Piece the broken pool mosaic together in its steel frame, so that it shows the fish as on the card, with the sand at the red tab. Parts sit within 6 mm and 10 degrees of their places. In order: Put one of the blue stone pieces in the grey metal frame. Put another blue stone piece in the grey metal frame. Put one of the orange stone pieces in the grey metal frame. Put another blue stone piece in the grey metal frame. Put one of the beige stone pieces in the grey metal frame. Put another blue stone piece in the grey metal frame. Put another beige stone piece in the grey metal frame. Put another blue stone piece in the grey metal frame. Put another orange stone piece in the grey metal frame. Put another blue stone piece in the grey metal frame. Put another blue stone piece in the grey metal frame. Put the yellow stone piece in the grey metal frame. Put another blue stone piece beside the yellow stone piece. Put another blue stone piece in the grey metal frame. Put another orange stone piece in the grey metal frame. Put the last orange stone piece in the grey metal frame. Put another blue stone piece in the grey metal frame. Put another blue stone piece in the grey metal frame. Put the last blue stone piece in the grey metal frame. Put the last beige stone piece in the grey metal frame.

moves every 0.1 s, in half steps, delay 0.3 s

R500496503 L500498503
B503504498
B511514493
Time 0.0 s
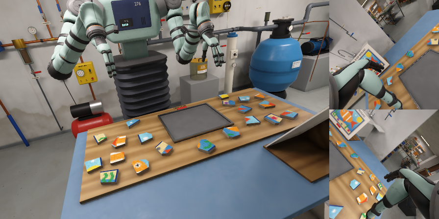C529 R449536399500600500539500408081t513490603i518589604m503590605e382537433 L542544425500600500461500592081t513510603i518411604m503410605e523551498

B521526486
B527533482
B528534482
B524530485
B515519490
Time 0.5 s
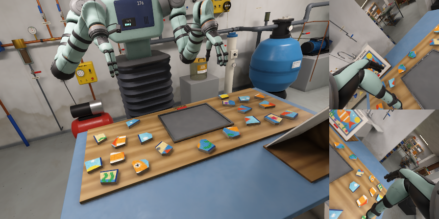C529 R453535398501600500536499407081t513490603i518589604m503590605e388537432 L548543421501600500464501593081t513510603i518411604m503410605e530551495

hold
L473484510
hold
hold
hold
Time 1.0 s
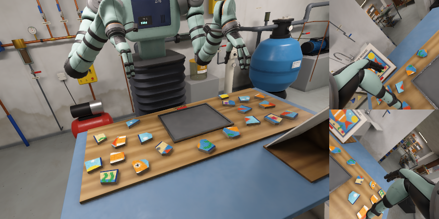C529 R465535393500600500533500405081t513490603i518589604m503590605e399537432 L560544412500600500467500594081t513510603i518411604m503410605e544551486

hold
hold
hold
R492496506
hold
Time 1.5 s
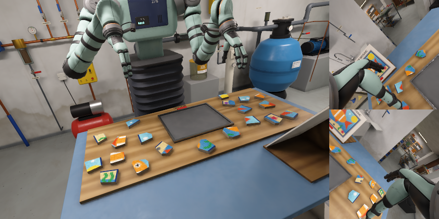C529 R465536393500600500533500406081t513490603i518589604m503590605e400537431 L560544412500600500467500594081t513510603i518411604m503410605e544551486

R500500503e494496494 L499500501
R504510501e472482480 L503512500e537510506
R503526500e455476466 L506528500e565524511
R501542501e453480465 L504544501e569534513
R501550501e457488469 L500550503e564536513
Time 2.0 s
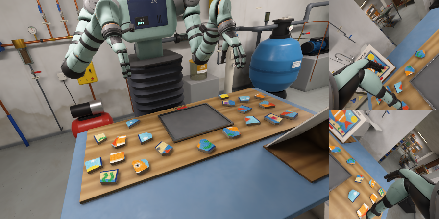C529 R463536393500600500533500406081t513490603i518589604m503590605e399537431 L558544413500600500467500594081t513510603i518411604m503410605e544551486

R499546501501500499500e467492473 L499548501e538538507
R497538503e476498476 L499538501e511542497
R497536503e483500477 L500536503e501544493
R499536501e484498476 L500536503e499546493
R501532501e486492475 L500534503e497546489
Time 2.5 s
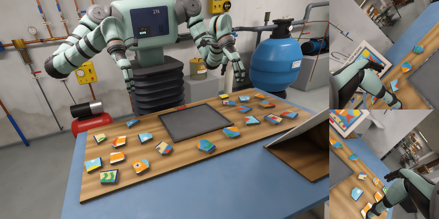C529 R464549393500600500533500405081t513490603i518589604m503590605e387532423 L559558412500600500467500594081t513510603i518411604m503410605e560560490

R500524503e489486472 L500524503e494544483
Re490476479 Le496528484
hold
hold
R500498506500500500500
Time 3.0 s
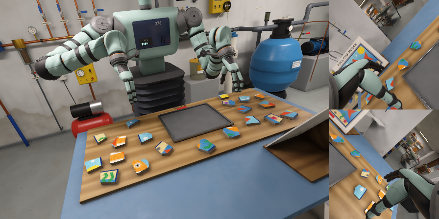C529 R464559393500600501533500405081t513490603i518589604m503590605e383531416 L559567413500600500467500594081t513510603i518411604m503410605e559573488

hold
Rt500501500i500499500m500499500 Lt500499500i500501500m500501500
R504508499t500506501i500494501m500493500 L506508497500490500500t500494501i500506501m500507500
R506522497500498500500t500511501i500493501m500488500 L514518494500478500500t500489501i500507501m500512500
R507554493499494501500t500508501i500493501m500490500 L527536487500456500500t500492501i500507501
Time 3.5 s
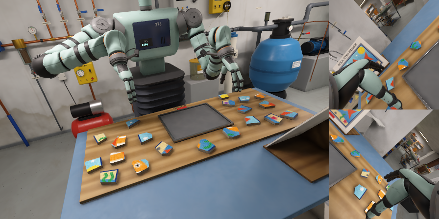C529 R463558393500600500533500405081t513490603i518589604m503590605e382529415 L559566413500600500467500594081t513510603i518411604m503410605e559574487

R511592489499492501500t500506500i500495500m500495500 L538554479500434500500t500494500i500505500m500505500e501498499
R516620484499492499500t500503500i500497500m500499500e506568534 L547580473500420500500t500499500i500503500m499500500e507494496
R516632482499492499500t500501500i500501500 L552606470499412499500t500495500i500502500m500501500e499494487
R514604483499490499500i500499500m500499500 L552592470499412499500t500499500i500502500e500486466
R514560486499490499500 L551554472499416499500t500496500e493474445
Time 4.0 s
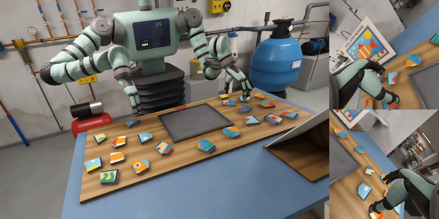C529 R466574391500600501537501407066t513500605i518579606m503578605e383538418 L566577408499600501432499573066t513500605i518421605m503422605e558574487

R511530489499494499500 L541526479499434499500t500501500e481476445
R507516493499496499500 L524514487499458499500e483482460
R503508500 L513506496499476499500e491490477
L504500501
hold
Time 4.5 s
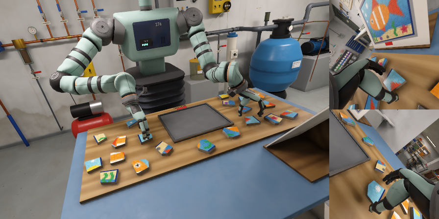C529 R469595386500600500543500410065t513501605i518578605m503578605e386548423 L579595400499600500400499510062t513497605i518423605m503423605e556570477

L501498501
hold
hold
L500498503
hold
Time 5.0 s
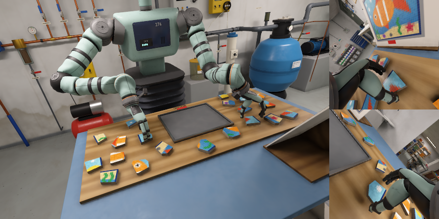C529 R470596386500600500544500410065t513501605i518578605m503578605e386548423 L580596400499600500400499503063t513498605i518423605m503423605e554569474

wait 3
R501496501
R503494503 L501496504
hold
hold
R500510500t500501500m500499500
R503522497t500505500i500496500m500495500
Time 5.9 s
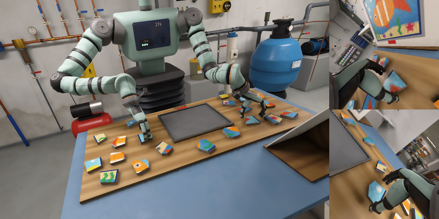C529 R470595386500600500544500410065t513501605i518578605m503578605e386548423 L580596400500600500400500503063t513498605i518423605m503423605e555569474

R503520500
R500512500499500501500t500505500i500496500m500495500
R500506503t500504500i500496500m500495500
R500502503t500504500i500496500m500495500
Rt500504500i500496500m500495500
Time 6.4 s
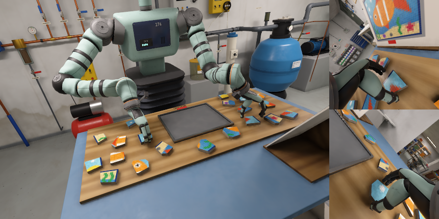C529 R470600385500600500544500410057t513504605i518575605m504574605e387550424 L580596400500600500400500503063t513498605i518423605m503423605e555569474

Rt500504500i500495500m500495500
Rt500499500i500495500m500499500
Ri500495500
Ri500495500
Rt500503500i500499500m500499500
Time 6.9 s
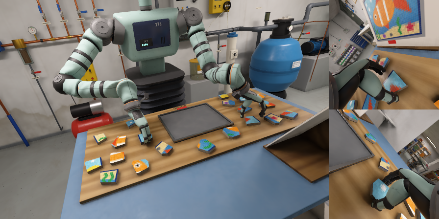C529 R470601385500600500544500410048t513508605i518568605m504568606e387551424 L580596400499600500400499503063t513498605i518423605m503423605e555569474

R503496503t500508500i500498500m500498500
hold
Rm500497500
Ri500496499m500497499
hold
R500492503
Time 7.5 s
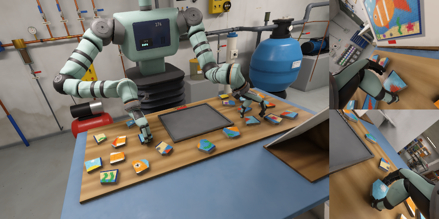C529 R470601385500600500544500410046t513508605i518566606m504568606e388551424 L580596400499600500400500503063t513498605i518423605m503423605e555569474

R500484503
R501474501500498500500
R508464503500496500500
R524458507500486500500
R542460511500472500500
R569474515500454500500
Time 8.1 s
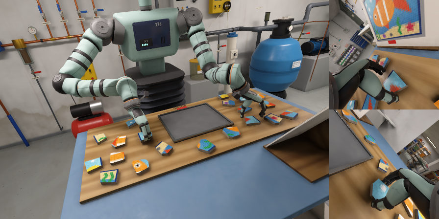C529 R471598385500600500545500411046t513508605i518566605m504568605e387550423 L580596400500600500400500503063t513498605i518423605m503423605e555569474

R591488520500440500500
R605494522500432500500
R616496525501426499500
R617496527501422499500
R616494525501422499500 L500496503
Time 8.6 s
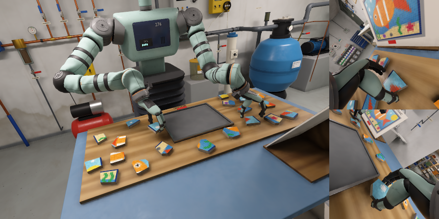C529 R486591388499600499572500431046t513508605i518566605m504568605e395546416 L580596400500600500400500503063t513498605i518423605m503423605e555569474

R616494525500424497500
R613498525500426497500
R600506521499434499500
R583514518499446499500
R557514517500462497500
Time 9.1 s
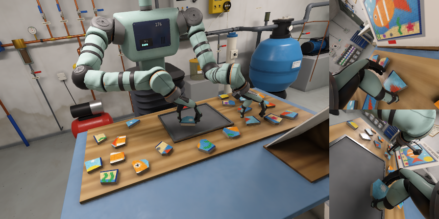C529 R518591394499600500600501496046t513508605i518566605m504568605e423541407 L580596400500600500400500503063t513498605i518423605m503423605e554569474

R533512513500478497500
R513506507500490500500
R501500501
hold
R499496501499500499500
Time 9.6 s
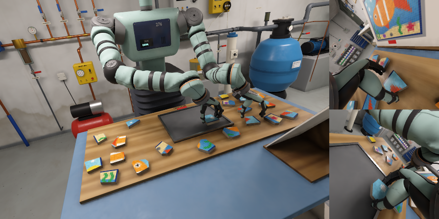C529 R538595398500600500592500540046t513508605i518566605m504568605e450540411 L580596400499600500400499503063t513498605i518423605m503423605e554569475

R497498503
hold
hold
hold
hold
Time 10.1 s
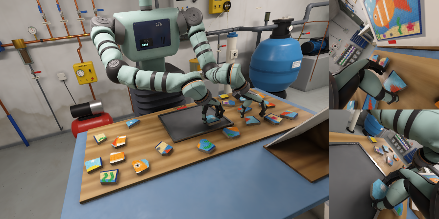C529 R539595398500600500591500542046t513508605i518566605m504568605e451540412 L580596400499600500400499503063t513498605i518423605m503423605e554569474

hold
R496496501
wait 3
R496494504496502501500 L500508500t500495500i500505500m500505500
R494492506493504501500 L501520499
R494492509493504501500 L501518499m500505500
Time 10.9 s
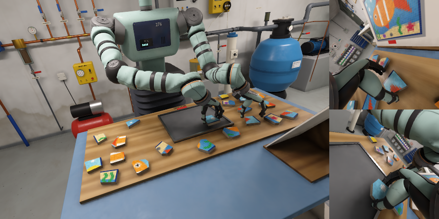C529 R538595398500600500591500542046t513508605i518566605m504568605e451540412 L580596400499600500400499503063t513498605i518423605m503423605e554569474

R493492507493504501500 L499512501t500496500i500505500m500505500
R494492506493504504500 L499506501t500496500i500505500m500505500
R494494506493506504500 L499502501t500496500i500505500m500505500
R496500504 Lt500501500i500505500m500505500
R497504503 Li500505500m500505500
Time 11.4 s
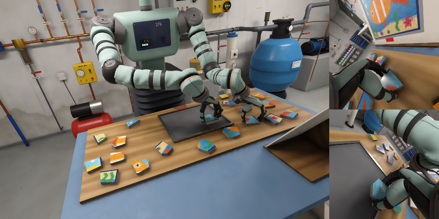C529 R537594399498600494592504538046t513508605i518566605m504568605e448540410 L580600400499600500400499503051t513493605i518429605m503429605e555569475

R499508501 L499496501i500501500m500505500
R499508501 Li500499500m500505500
R499506501 Lm500505500
R499506499 Lt500498500i500502500m500501500
Lt500493500i500505500
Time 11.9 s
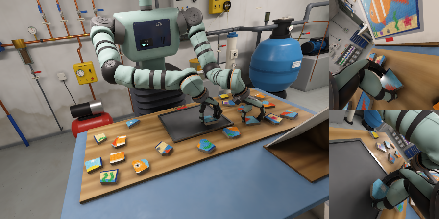C529 R537596400497600491593506536046t513508605i518566605m504568605e447540410 L580601400499600500400499503046t513494605i518434605m504437605e556569475

R499498501 Lm500500499
Lt500493500i500504499m500502499
Lm500504499
Li500504499
hold
hold
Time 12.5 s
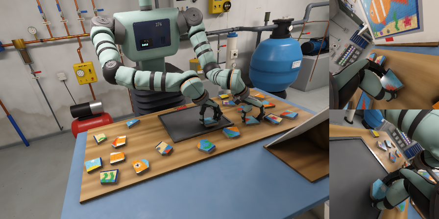C529 R537598399497600491593506536046t513508605i518566605m504568605e448540411 L580601400499600500400499503043t513492605i518435606m503437605e556569475

hold
hold
L496496501
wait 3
R499492501
R499486501
R497482503
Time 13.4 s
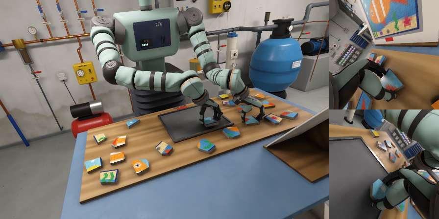C529 R537598399497600491593506536046t513508605i518566605m504568605e448540411 L580601400499600500400499503043t513492605i518436605m503438605e555569475

R497484503
R499490501
hold
hold
hold
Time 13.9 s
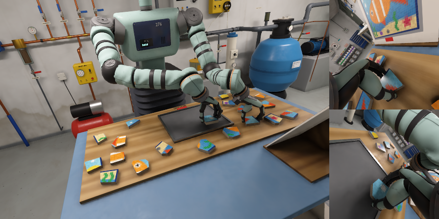C529 R537595399497600491593506536046t513508605i518566605m504568605e447539410 L580601400499600500400499503043t513492605i518436605m503438605e555569475

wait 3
R499496501501498499500
R500496503506496497500
R500496503506496497500
R501498501506496497500
R501498501507496499500
R500498503507496499500
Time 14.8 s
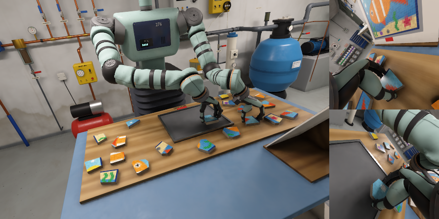C529 R537595399498600493593505538046t513508605i518566605m504568605e448539410 L580601400499600500400499503043t513492605i518436605m503438605e555569475

R499502501
R499508501
R499510501
R499510501
R499506501
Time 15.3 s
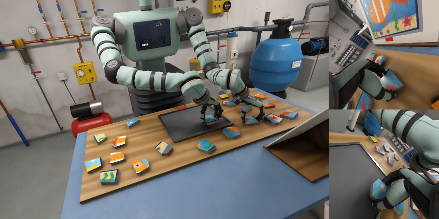C529 R538596399499600499591501541046t513508605i518566605m504568605e450540411 L580601400499600500400499503043t513492605i518436605m503438605e555569475

R499504499
R499502499
hold
hold
Rt501505500i500498500m500498500
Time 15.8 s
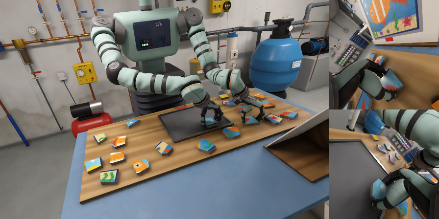C529 R538599399499600499591501541046t513508605i518566605m504568605e451542413 L580601400499600500400499503043t513492605i518436605m503438605e555569475

Rt500502500i500499500m500499500 L496496501
Rt500499500i500501500m500501500
Rt500499500i500501500m500501500
R499492501t500498500i500502500m500502500
R499484501t500497500i500503500m500503500 L499494501
R496472501t500494500i500507500m500507500 L499490501
R492466500i500509500m500507500 L499484501
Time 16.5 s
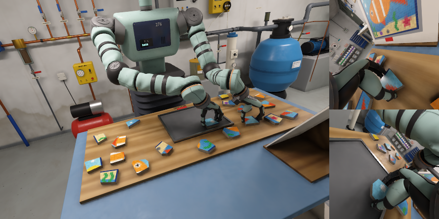C529 R538599399499600499591501541048t513507605i518567605m504569605e451542413 L580601400499600500400499503043t513492605i518436605m503438605e555569475

R480466494t500497500 L496472501
R463470486500502500500 L492464500500504497500
R441480478501502499500i500501500 L473458499500518497500
R421492469501502499500 L452458497500534500500e501502507
R401496458503504500500 L426472495500552500500e513506516
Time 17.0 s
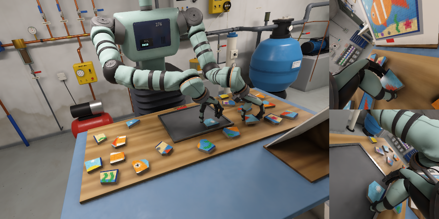C529 R536593398499600498591501541062t513501605i518576605m503576605e447539410 L580598399499600500400499503043t513492605i518436605m503438605e554569474

R388498451503506500500 L405488490500568500500e523504520
R381498449 L395496489501576501500e534498514
R380498448501504501500 L392498489501578501500e538490507
R378500447501506501500 L392498489501580501500m500502500e535486498
R378498447501506501500 L392500489500580503500e530482490
